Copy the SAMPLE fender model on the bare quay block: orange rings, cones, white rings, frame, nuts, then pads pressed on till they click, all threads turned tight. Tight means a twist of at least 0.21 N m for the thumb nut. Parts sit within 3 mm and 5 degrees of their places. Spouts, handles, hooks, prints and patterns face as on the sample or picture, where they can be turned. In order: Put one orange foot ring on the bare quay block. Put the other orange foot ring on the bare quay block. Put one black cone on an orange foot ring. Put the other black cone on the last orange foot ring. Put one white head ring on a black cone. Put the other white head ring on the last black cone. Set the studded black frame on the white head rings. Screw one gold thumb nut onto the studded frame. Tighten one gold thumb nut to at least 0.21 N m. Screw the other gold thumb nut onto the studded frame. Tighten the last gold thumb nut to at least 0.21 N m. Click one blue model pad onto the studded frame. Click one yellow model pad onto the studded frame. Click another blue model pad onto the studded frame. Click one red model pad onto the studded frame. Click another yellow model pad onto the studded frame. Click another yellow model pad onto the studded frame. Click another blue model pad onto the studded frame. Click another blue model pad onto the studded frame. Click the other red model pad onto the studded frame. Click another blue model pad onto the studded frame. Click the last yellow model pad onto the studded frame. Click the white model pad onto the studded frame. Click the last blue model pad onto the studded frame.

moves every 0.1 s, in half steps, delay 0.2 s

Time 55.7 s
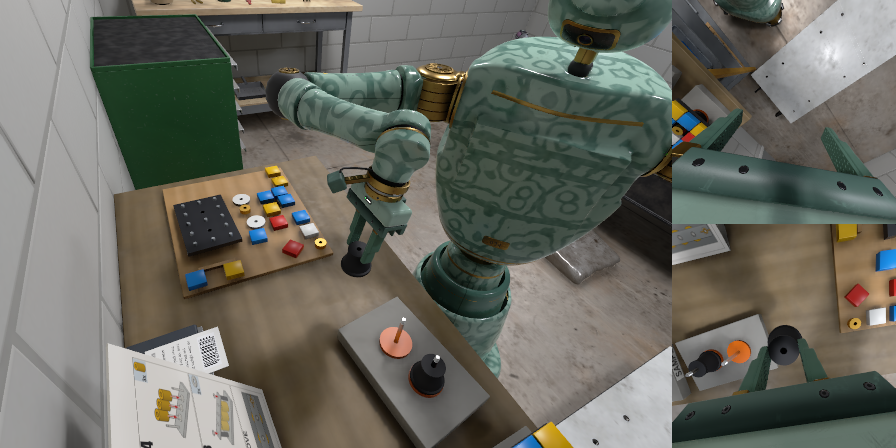C541 R522616360481598490451499587039e484568413 L652595287500600499592500460110e707566327

R581494443
R570502452498496498500
R548512467
R524518483
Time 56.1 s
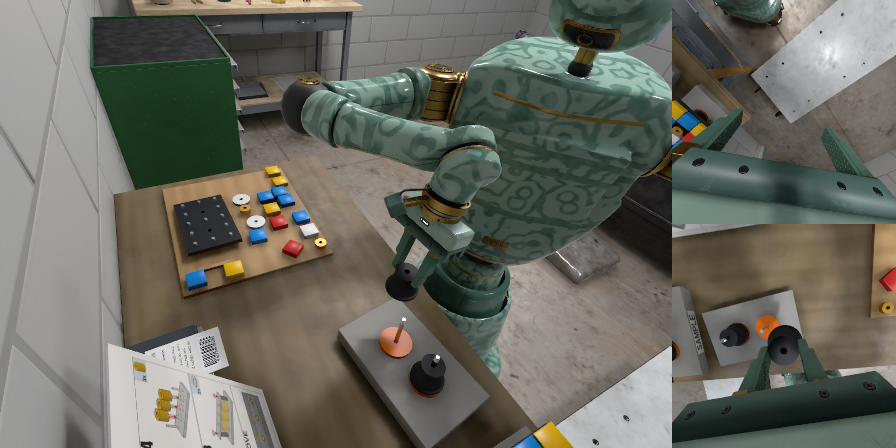C541 R541614346482598489445499584039e495566394 L652595287500600499592500460110e707566327

R509514493
hold
hold
hold
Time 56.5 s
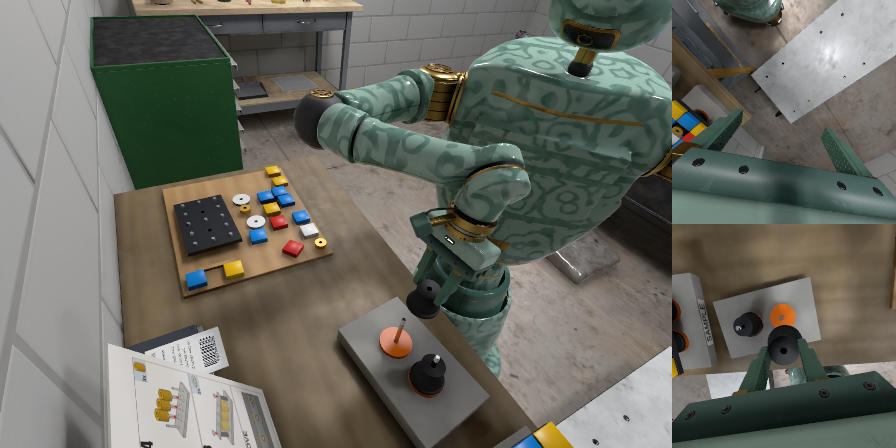C541 R546618343483598488444500583039e498568391 L652595287500600499592500460110e707566327

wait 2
R487498492
R474498483
R462500478e493518509
R461502475
